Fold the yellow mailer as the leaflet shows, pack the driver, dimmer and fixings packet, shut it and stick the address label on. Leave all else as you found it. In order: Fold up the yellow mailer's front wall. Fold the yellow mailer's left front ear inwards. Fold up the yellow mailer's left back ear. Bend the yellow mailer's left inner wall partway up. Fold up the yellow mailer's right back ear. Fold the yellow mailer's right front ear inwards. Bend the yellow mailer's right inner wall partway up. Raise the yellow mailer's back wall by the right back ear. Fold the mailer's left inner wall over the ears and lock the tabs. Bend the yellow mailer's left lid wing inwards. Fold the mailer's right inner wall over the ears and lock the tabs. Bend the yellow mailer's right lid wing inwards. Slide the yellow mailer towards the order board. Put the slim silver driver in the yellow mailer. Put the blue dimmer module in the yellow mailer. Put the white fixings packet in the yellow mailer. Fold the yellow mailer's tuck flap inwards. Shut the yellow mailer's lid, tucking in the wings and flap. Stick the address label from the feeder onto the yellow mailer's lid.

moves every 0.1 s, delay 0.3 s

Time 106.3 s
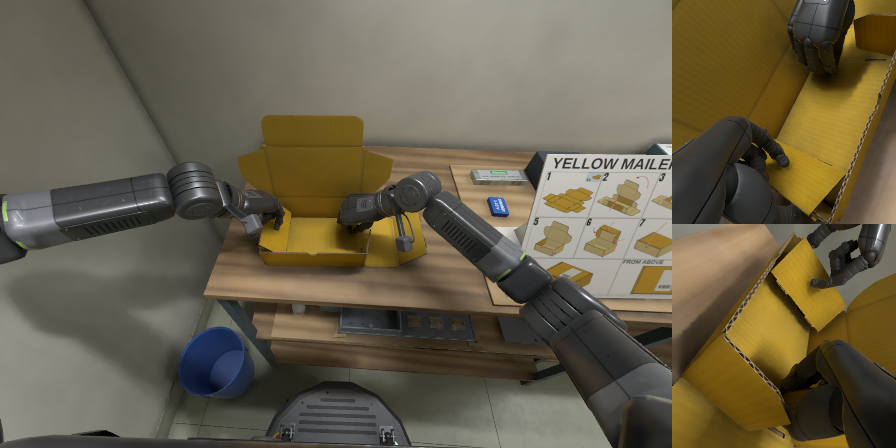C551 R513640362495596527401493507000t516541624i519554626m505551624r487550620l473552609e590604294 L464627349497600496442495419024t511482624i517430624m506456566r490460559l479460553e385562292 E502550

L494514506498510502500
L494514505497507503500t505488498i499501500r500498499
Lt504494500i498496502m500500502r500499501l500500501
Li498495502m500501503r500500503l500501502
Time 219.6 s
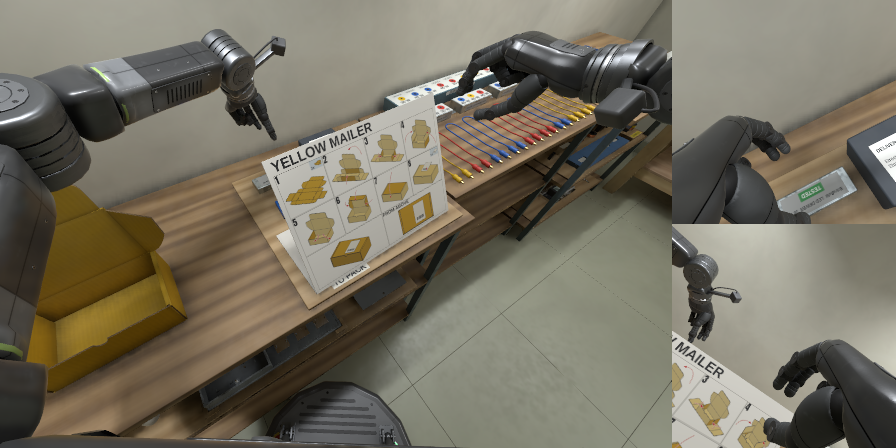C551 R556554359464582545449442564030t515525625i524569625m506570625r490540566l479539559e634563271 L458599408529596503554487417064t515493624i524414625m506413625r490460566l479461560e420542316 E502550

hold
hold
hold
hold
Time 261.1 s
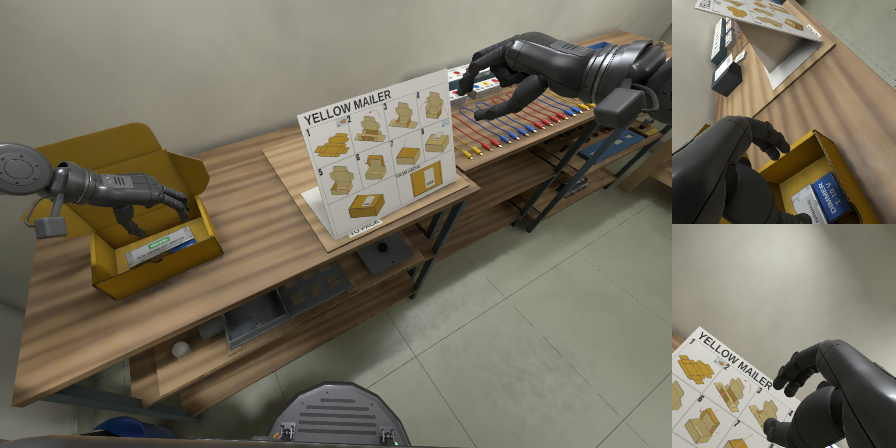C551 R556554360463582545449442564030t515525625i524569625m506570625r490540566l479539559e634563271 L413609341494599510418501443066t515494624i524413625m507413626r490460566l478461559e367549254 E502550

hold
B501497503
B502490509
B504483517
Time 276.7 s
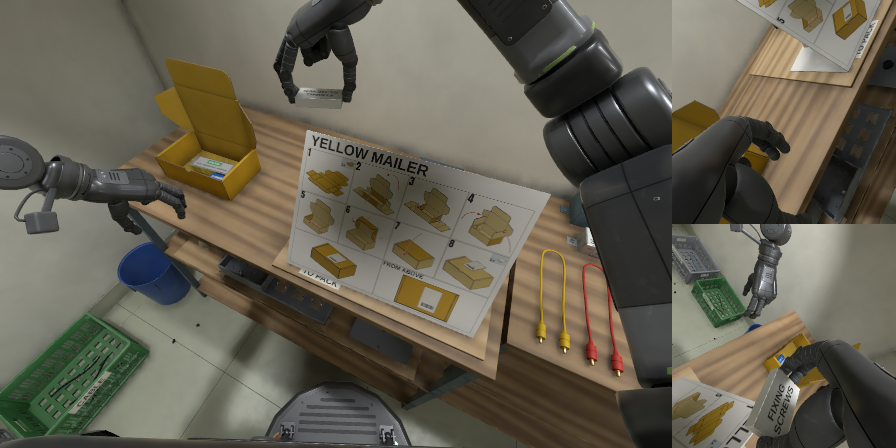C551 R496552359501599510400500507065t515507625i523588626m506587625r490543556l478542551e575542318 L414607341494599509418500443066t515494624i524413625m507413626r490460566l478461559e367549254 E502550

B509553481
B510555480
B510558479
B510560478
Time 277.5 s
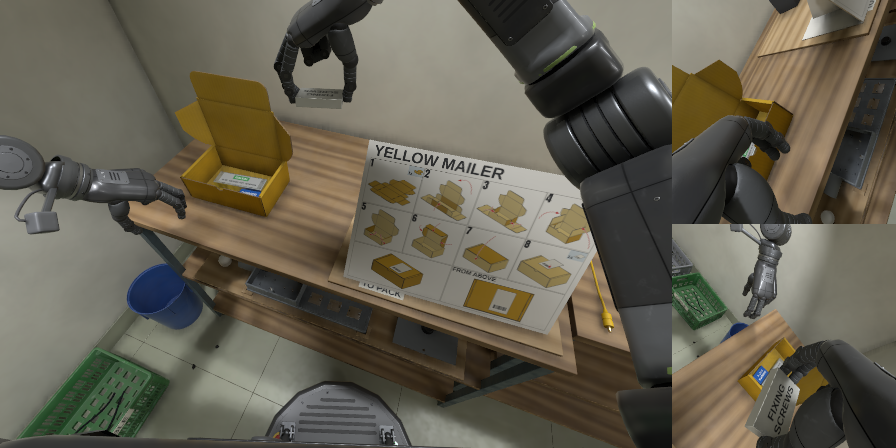C551 R496552359501599510400500507065t515507625i523588626m506587625r490543556l478542551e575542318 L414608340494599509417500443066t515494624i524413625m507413626r490460566l478461559e367549254 E502550

B510564477
B511564477
B511562477
B510561478
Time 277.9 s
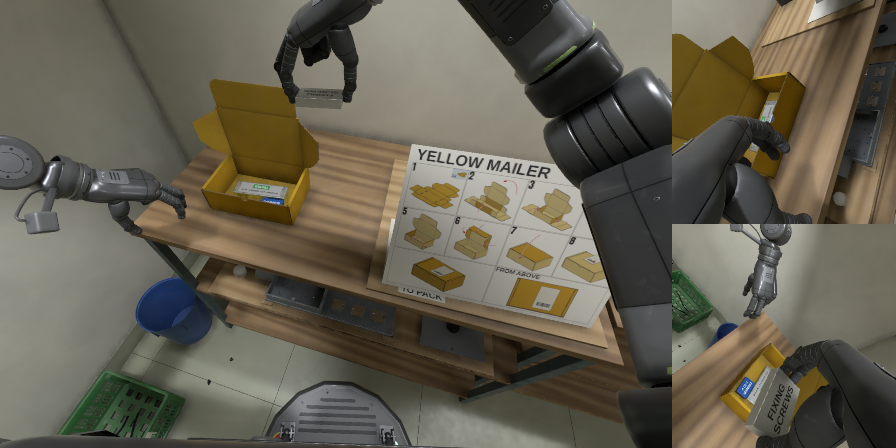C551 R496552359501599510400500507065t516507624i523588626m506587625r490543556l478542551e576542318 L414608341494599509418500443066t515494624i524413625m507413626r490460566l478461559e368549254 E502550

B510561478
B510559479
B510557479
B509554481
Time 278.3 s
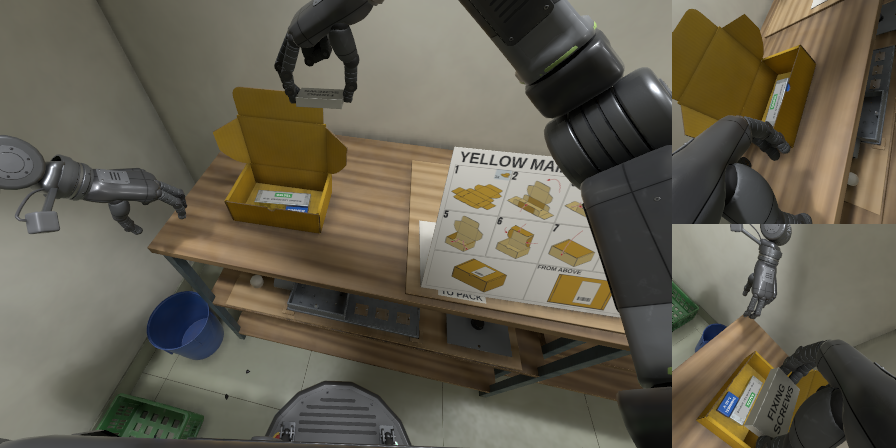C551 R497552359501599510400500507065t516507624i523588626m506587625r490543556l478542551e576542318 L414608340494599509417500444066t515494624i524413625m507413626r490460566l478461559e368549254 E502550

B508552481
B507548483
B507545484
B507541485
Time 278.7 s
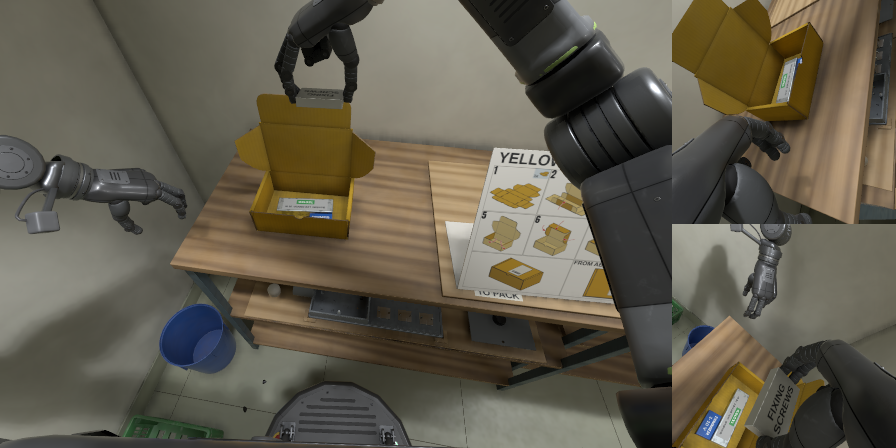C551 R497552359501599510400500507065t516507624i523588626m506587625r490543556l478542551e574542318 L414608341494599509417500443066t515494624i524413625m507413626r490460566l478461559e365549255 E502550

B506538486
B506534488
B505529490
B504524491
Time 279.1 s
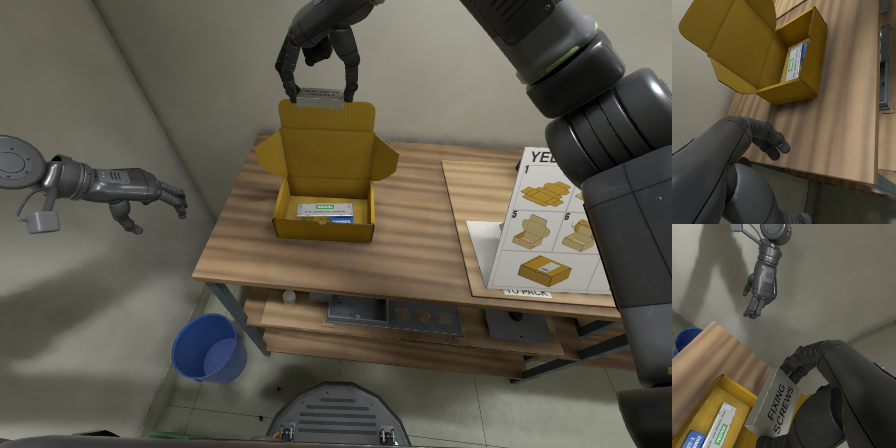C551 R497552359501599510400500507065t516507624i523588626m506587625r490543556l478542551e575542318 L414608340494599509417500444066t515494624i524413625m507413626r490460566l478461559e366549255 E502550

B503521492
B502516494
Rt499513500i500497500m500491500 B501511496
B501506498
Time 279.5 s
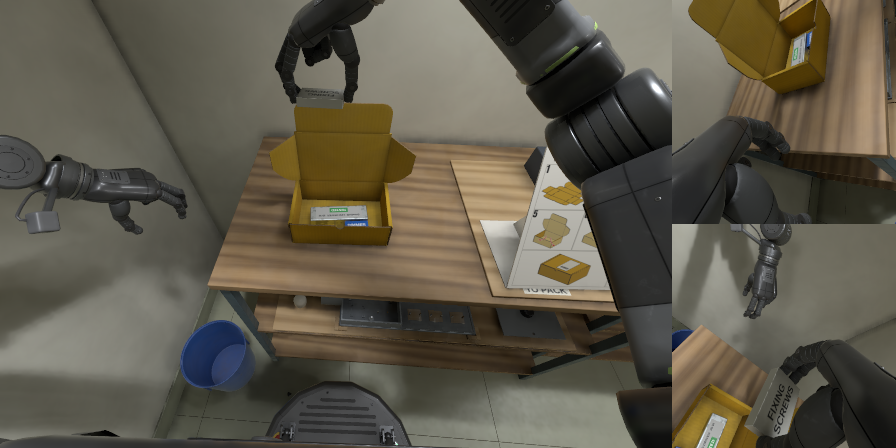C551 R497552359501599510400500507065t516507624i523588626m506587625r490543556l478542551e577542317 L415608340494599509417500444066t515494624i524413625m507413626r490460566l478461559e369549253 E502550

hold
hold
hold
hold
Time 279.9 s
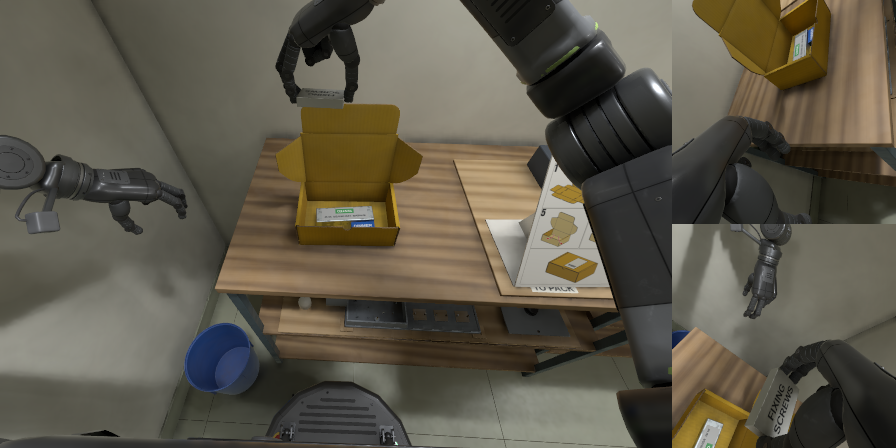C551 R497552359501599510400500507065t516508625i524588626m506587626r490543556l478542551e577542318 L415608340494599509417501444066t515494624i524413625m507413626r490460566l478461559e369549254 E502550

hold
R500521499 L500499499
R502543498
R504557498
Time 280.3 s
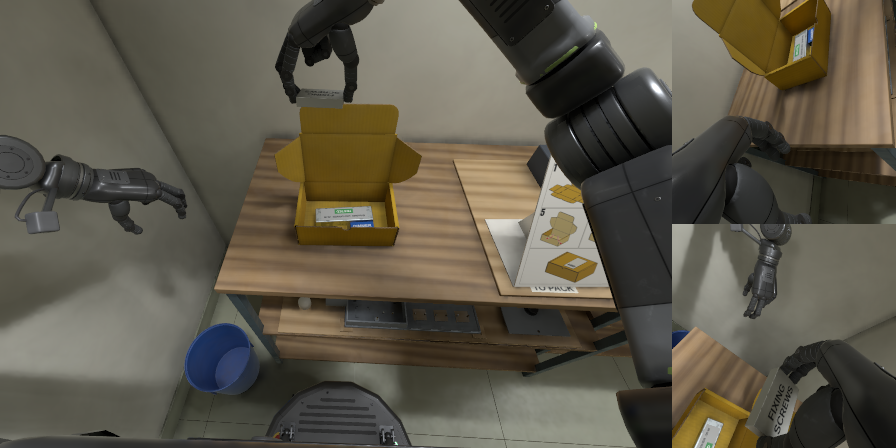C551 R496552359501599510400500507065t515508625i524588626m506587626r490543556l478542551e575542318 L414607340494599509417500444066t515494624i524413625m507413626r490460566l478461559e368549253 E502550

R503554499
R502555498500499500500
R501555497e509530494
R501555498e509528493
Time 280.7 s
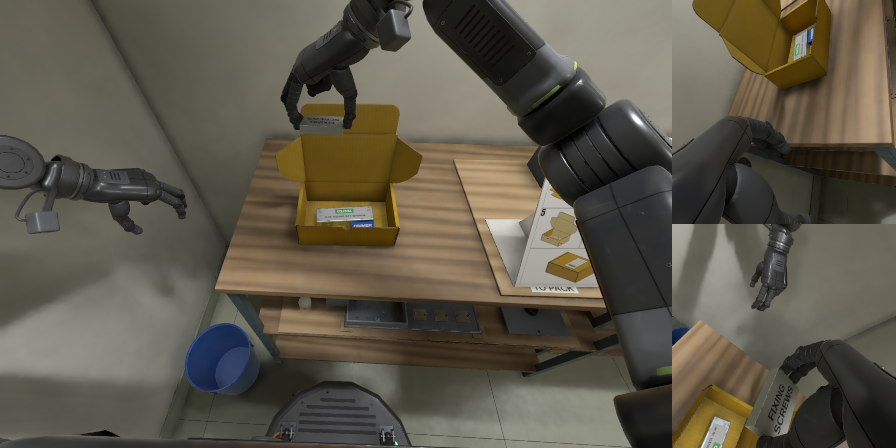C551 R497566358501599510400500507065t515508625i524588626m506587626r490543556l478542551e579551317 L414608341494599509418500443066t515494624i524413625m507413626r490460566l478461559e368549254 E502550

R502555499
R502555498
R502551498
R502533498
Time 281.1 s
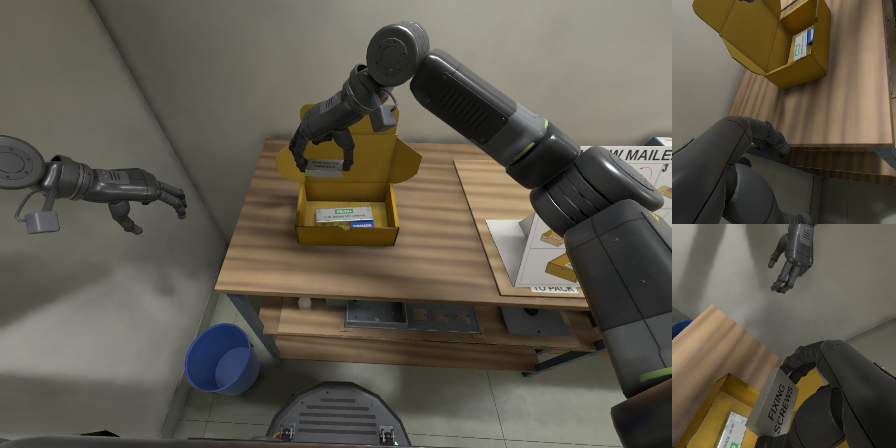C551 R497589358501599510400500506065t515508625i524588626m506587626r490543556l478542551e583564315 L414608341494599509417500444066t515494624i524413625m507413626r490460566l478461559e368549254 E502550

hold
hold
hold
hold
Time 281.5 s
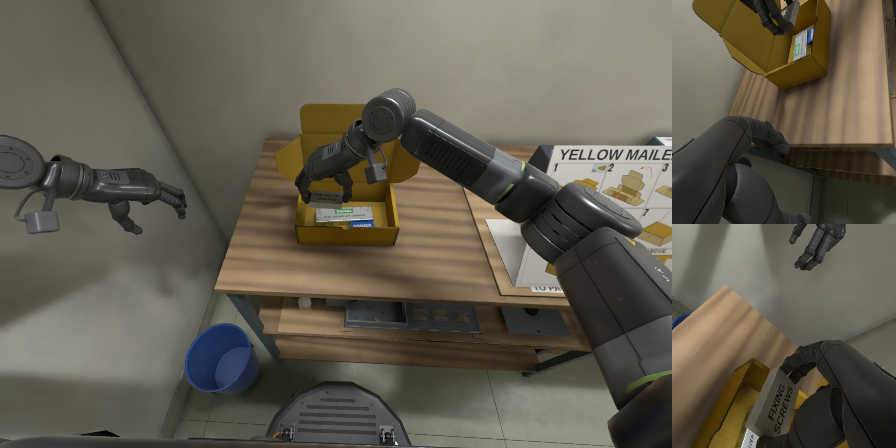C551 R497609358501600510400500506065t515508625i524588626m506587626r490543556l478542551e584575312 L414608340494599509417500443066t515494624i524413625m507413626r490460566l478461559e368549253 E502550

hold
R501498500
hold
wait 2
R501518499
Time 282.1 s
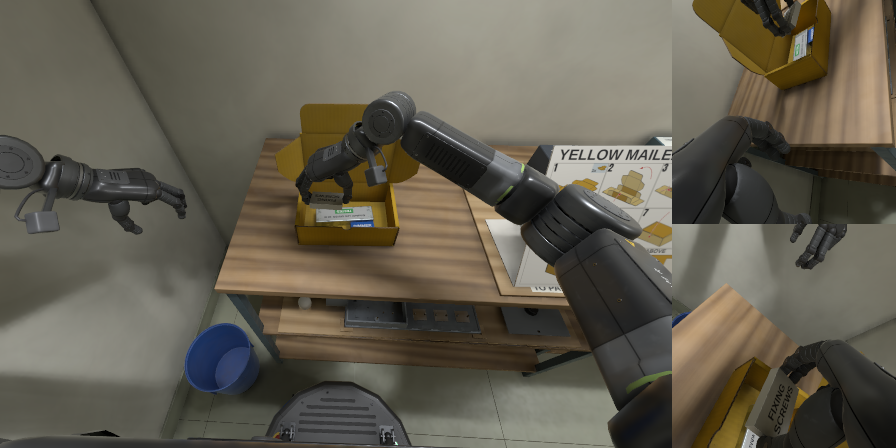C551 R497609358501599510400500506065t515508625i524588626m506587626r490543556l478542551e584575312 L414608341494599509418500443066t515494624i524413625m507413626r490460566l478461559e368549254 E502550

R501538499501499500500
R502549498
R502547499
R501542499e497517493
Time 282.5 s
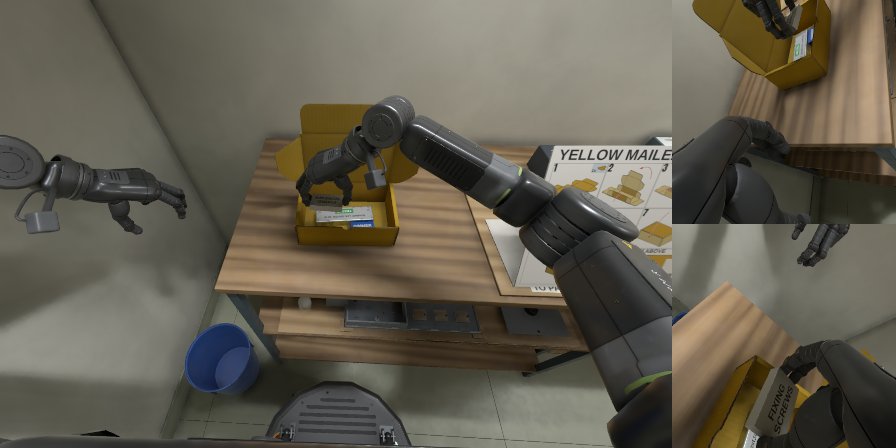C551 R497613358501599510400500506065t515508625i524588626m506587626r490543556l478542551e584576312 L414608341494599509417500444066t515494624i524413625m507413626r490460566l478461559e368549254 E502550

R501534500e497513495
R501523501e496509497
R501514504e495506499
R501508508e493502501
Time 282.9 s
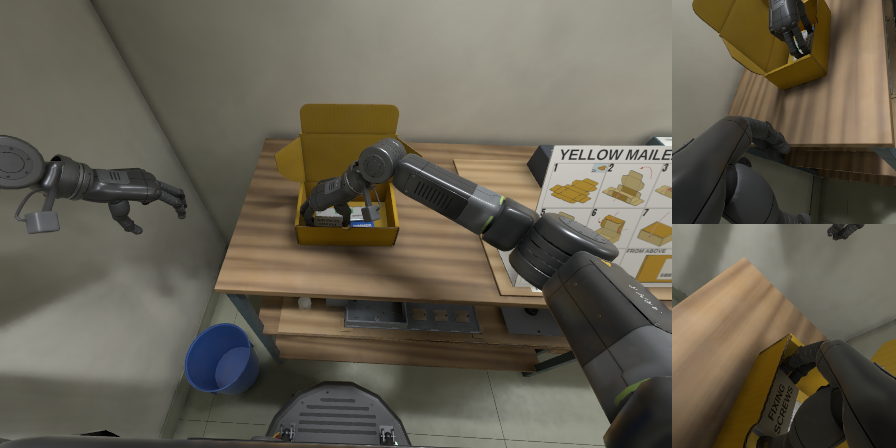C551 R497632358501599511400500505065t515508625i524588626m506587626r490543556l478542551e583585308 L414608341494599509417500444066t515494624i524413625m507413626r490460566l478461559e368549254 E502550

R501506510
R501502507t501512500i499497500
hold
R501498500
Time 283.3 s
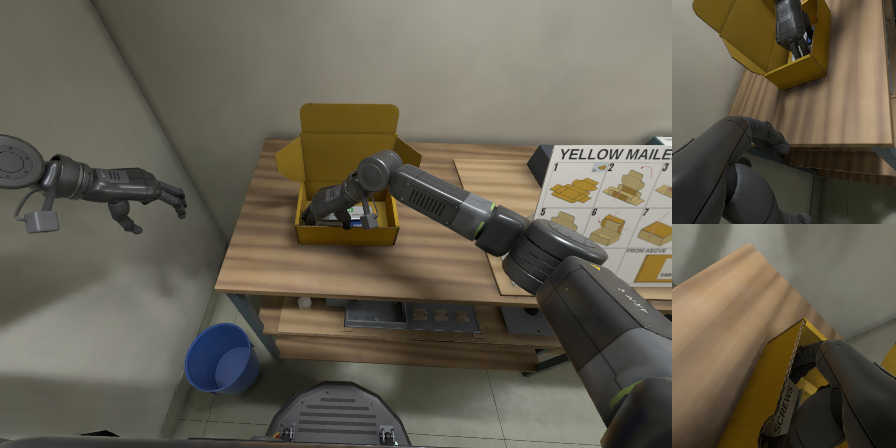C551 R498638360501599511400500505065t515508625i524588626m507587626r490543556l478542551e581588308 L414607341494599509417500444066t515494624i524413625m507413626r490460566l478461559e368549254 E502550

hold
hold
Rt500506500i500498500m500495500
Rt499500500i501500500m500499500
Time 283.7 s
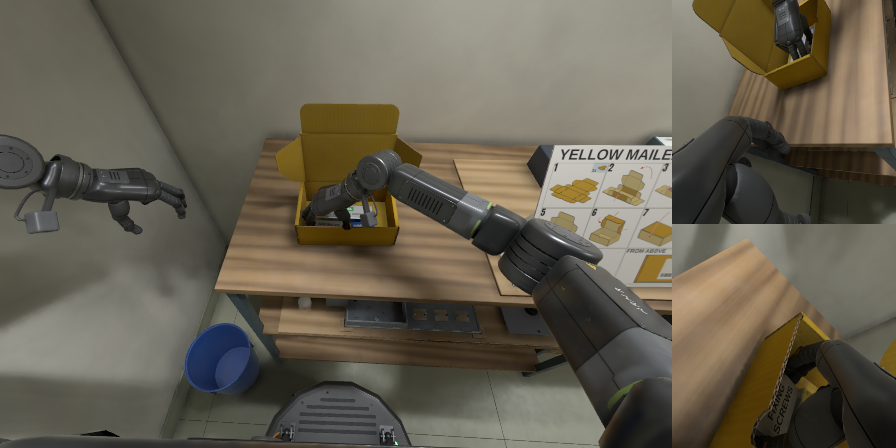C551 R498638362501599511400500505065t516507625i523588626m507587626r490543556l478542551e580588308 L414607341494599509418500443066t515494624i524413625m507413626r490460566l478461559e368549254 E502550

Rt500499500i500501500m500501500
Rt500499500i500502500m500502500
Rt500499500i499503500m500502500
Rt500498500i500503500m500503500
Rt500496500i500503500m500505500
Ri500501500
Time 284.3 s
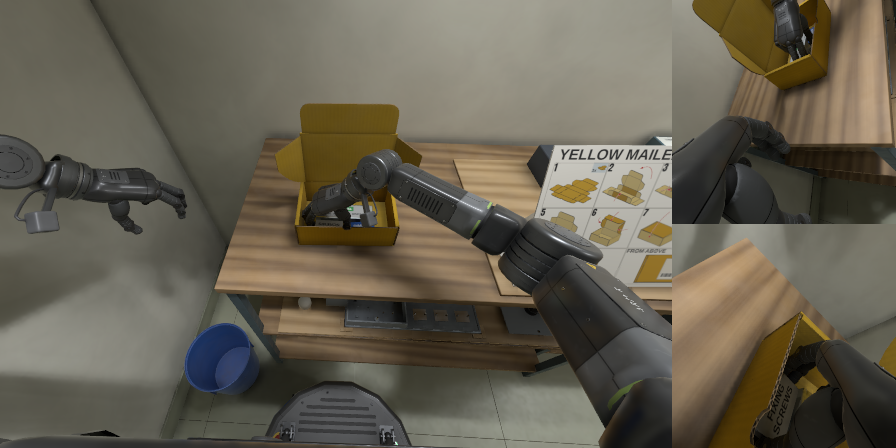C551 R498638362501599511400500505069t516505625i523589626m507589626r490543556l478542551e580588308 L414607340494599509417500444066t515494624i524413625m507413626r490460566l478461559e368549254 E502550

Rt500498500m500504499
Rm500503499
hold
hold
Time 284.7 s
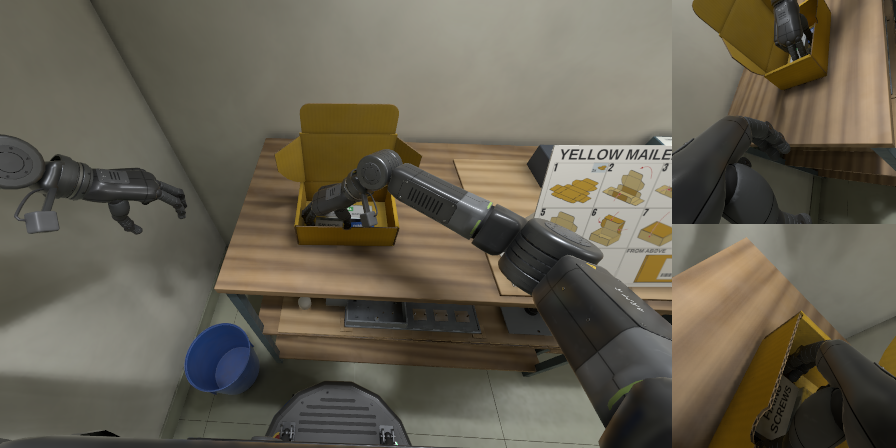C551 R498638362501599511400500505076t516502625i523593626m507593627r490543556l478542551e580588308 L414607340494599509417500444066t515494624i524413625m507413626r490460566l478461559e368549254 E502550

R500488499
R500468499
R501452498m500501500
R501448495m500501500r500499501l500499501
R501448492t500499500i500501500r500499502
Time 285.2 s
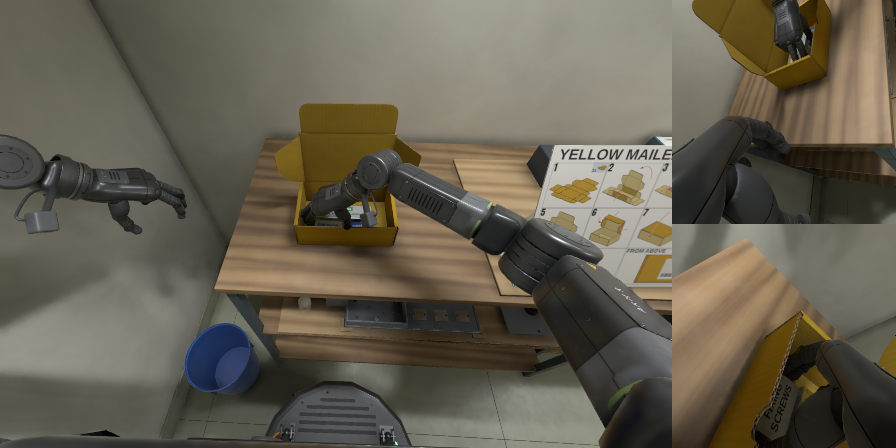C551 R498637362501599511400500505077t516502625i523592626m507594626r490543556l478542551e580587308 L414607340494599509417500444066t515494624i524413625m507413626r490460566l478461559e368549253 E502550

R501448489t499498500m500499500r500498506l500499504e507475507
R501460490r500499504
R501479494r500499507l501499506
hold
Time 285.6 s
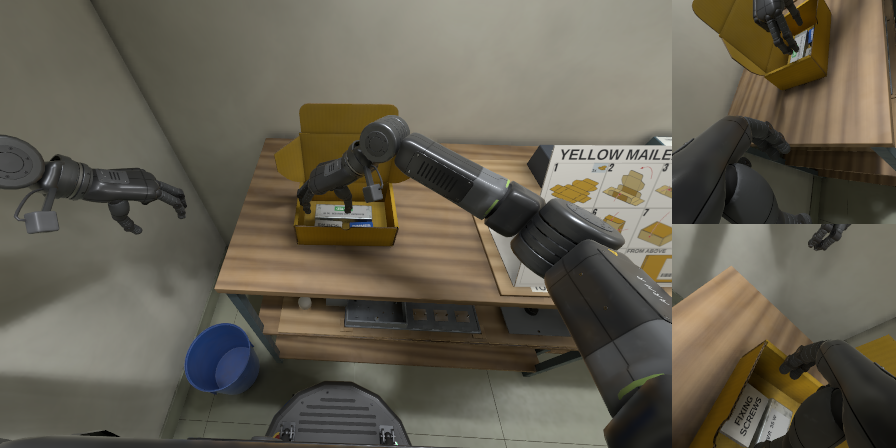C551 R497620361501599511400500505077t516501625i523592626m507595626r490542556l478541551e583579311 L414607340494599509417500443066t515494624i524413625m507413626r490460566l478461559e368549254 E502550

R501499499l501499504
Rr500500502
R502498498500501501500i501499500m500498500
R503491493500508501500t500506500i501494500m500492500
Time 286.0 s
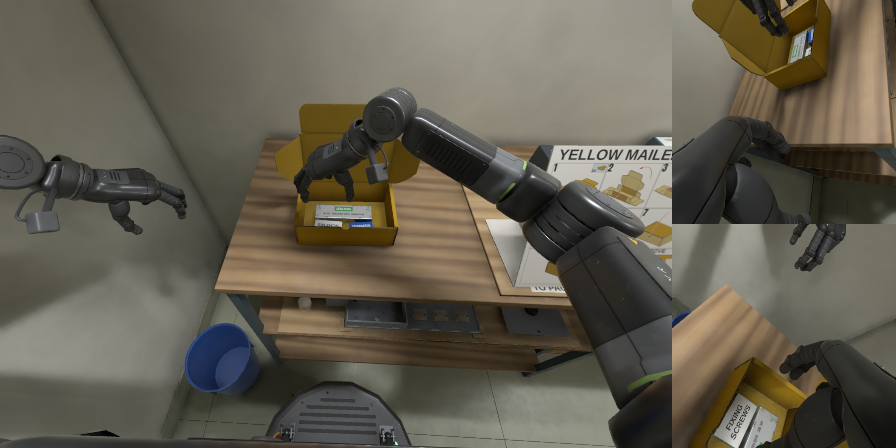C551 R497607358501599511400500505079t515499625i523593626m507594626r490540564l478540557e585574312 L414608341494599509417500444066t515494624i524413625m507413626r490460566l478461559e368549254 E502550

R506484487499515502500t500510500i500490500m500489500
R507479483500519502500i500490500m500488500
R507479482500519503500t500509499i500490499m500488499
R506479483500519503500t500509499i500489499m500487499
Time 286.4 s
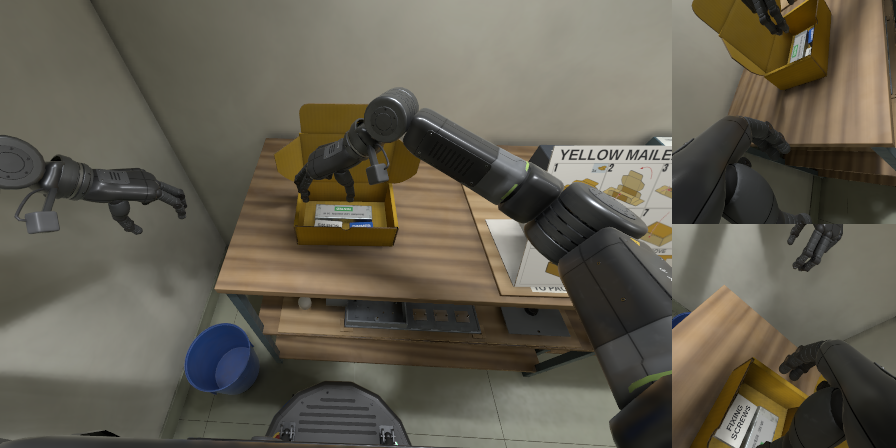C551 R498607358500599511400500507078t515500625i524593626m507593626r490540566l479539559e586574312 L414608340494599509417500444066t515494624i524413625m507413626r490460566l478461559e368549254 E502550

R507480483499520502500t500509500i500488500m500488500
R507480483499520502500t500510500i500490500m500495500
R507480483499519502500t500510500i500496500m500496500
R507479485499519503500t500502500i500499500
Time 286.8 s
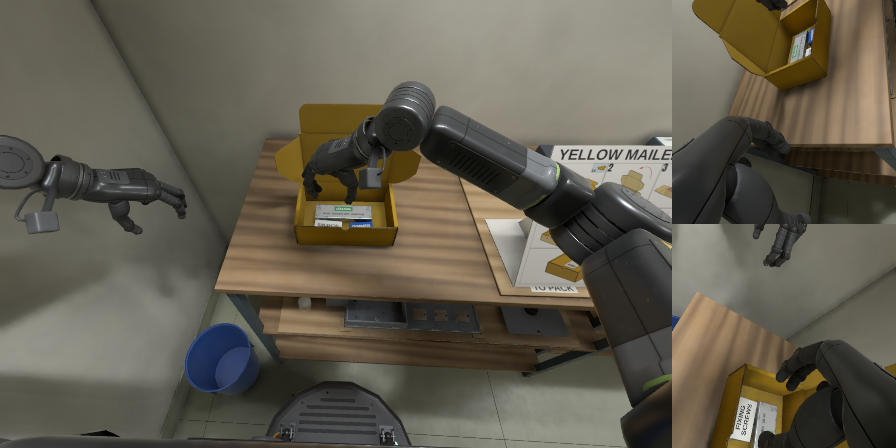C551 R500598351500599510407496535048t515513624i524577625m507575625r490540566l479539559e593572310 L414607341494599509417500443066t515494624i524413625m507413626r490460566l478461559e368549254 E502550

R507479488499519502500t501510498i499493499m499492498r500500498l500500499e502487502
R507479497500520502500t500503500i500498500m500499500r500499500l500500501
R508479507500520502500t500508498i500497499m500497499r500500499l501500500
R508480520500519502500t501514496i499494498m500495498r500500497l501501498
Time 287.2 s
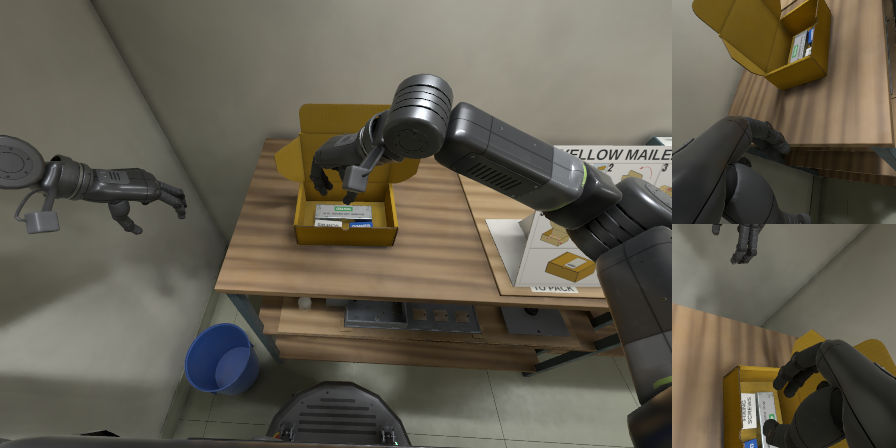C551 R503590344499600509420494559030t515523624i524569625m507568625r490540566l479539559e596569309 L414608341494599509417500443066t515494624i524413625m507413626r490460566l478461559e368549254 E502550

R508479531501519502500t499498501i500502501m500502501r500500501l501500500
R508479538501520502500t499494502l500500501
R509479540501520502500r500500502
R509480540502519502500
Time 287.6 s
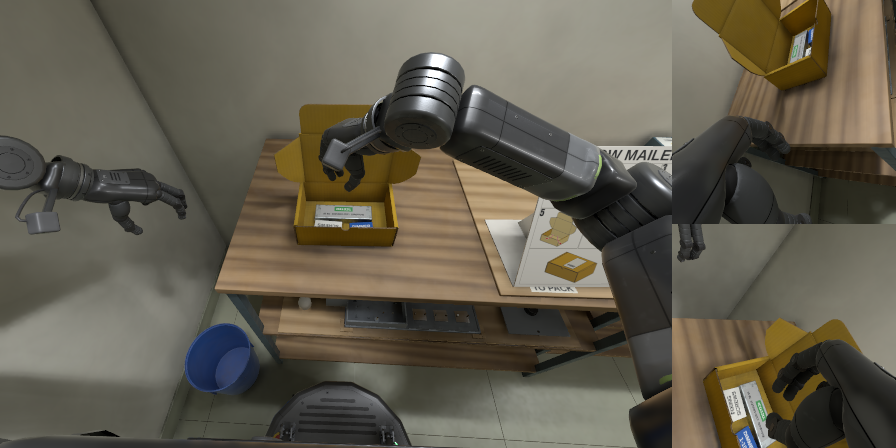C551 R506582347499600510439492579016t516532622i523564624m506563624r490540565l479539559e595564311 L414608341494599509417500444066t515494624i524413625m507413626r490460566l478461559e368549254 E502550

R509479540502519502500
R509479540502519501500
R509478541502520502500e479480508
R508480540502519502500
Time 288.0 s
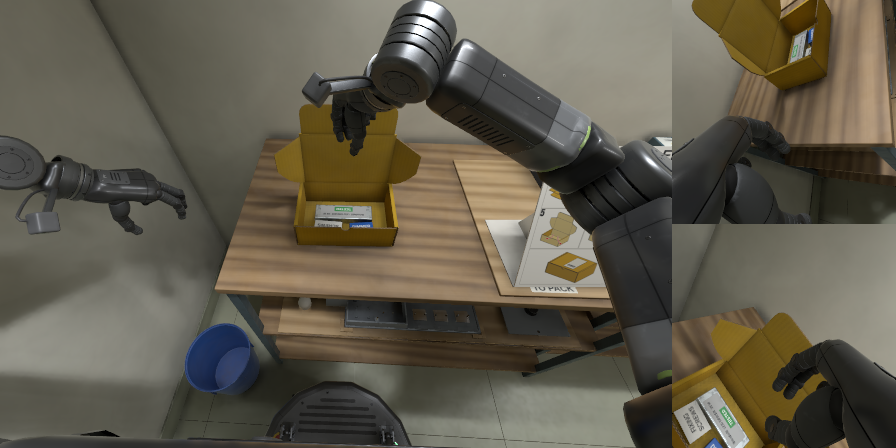C551 R508574363499599511464489593025t515527624i524567626m506567625r490540566l479539560e589559314 L414608341494599509417500444066t515494624i524413625m507413626r490460566l478461559e368549254 E502550

R508481537502518502500
R506488523501512501500
hold
hold
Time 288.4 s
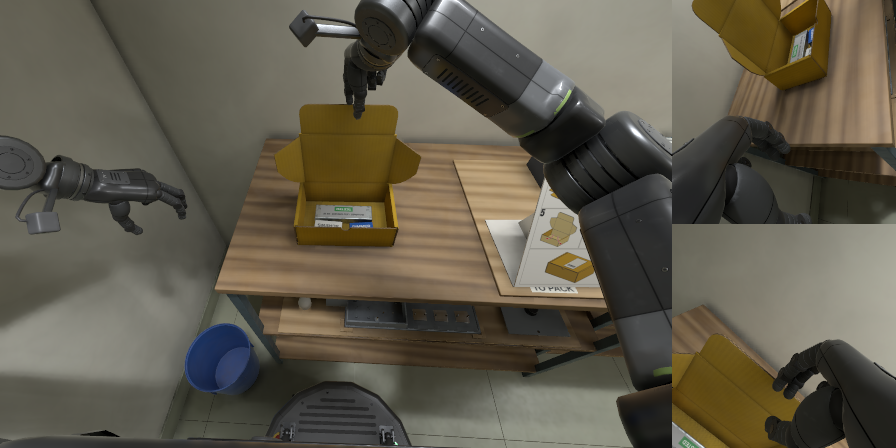C551 R511566380500599513490487599025t515527624i524567626m506567625r490540566l479539560e580551317 L414608341494599509417500443066t515494624i524413625m507413626r490460566l478461559e368549254 E502550

hold
hold
R501499499
hold
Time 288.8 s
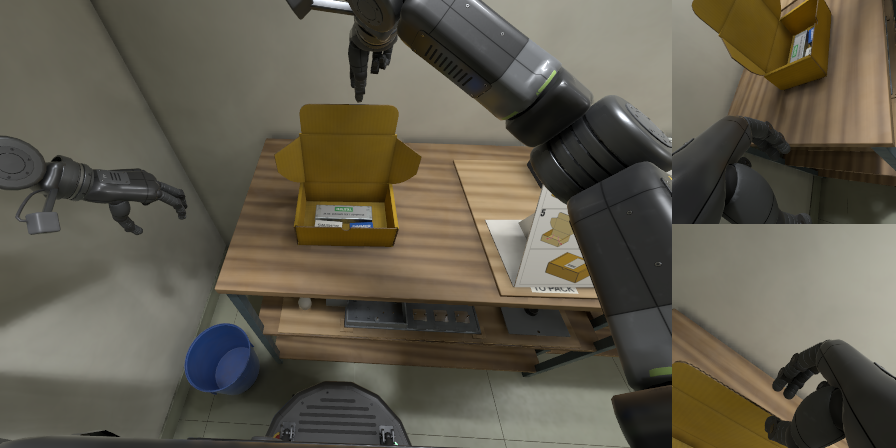C551 R513563386500599513501487599026t515527624i524567626m506567625r490540566l479539560e576549318 L414608340494599509417500444066t515494624i524413625m507413626r490460566l478461559e368549253 E502550

R501500499
hold
hold
hold
R502509501
